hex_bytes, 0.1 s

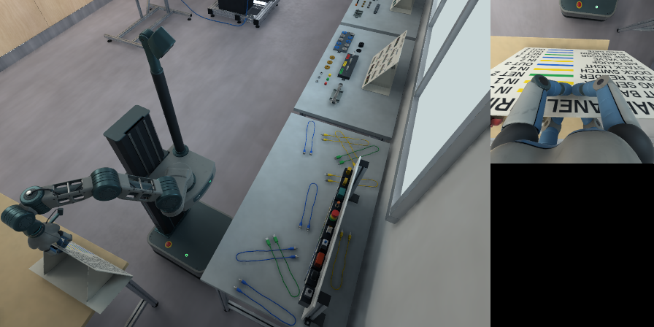R -751 1129 423, 0 100 0, 36 0 -93, 3, tips 0 -13 151, 12 0 151, 0 9 159, -9 0 158. Base. Camera 1385, -1 81 59, 100 1 0

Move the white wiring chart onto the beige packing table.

78D86E832800800800FFF8007E680D8477FA8418008618A6793800887800800800
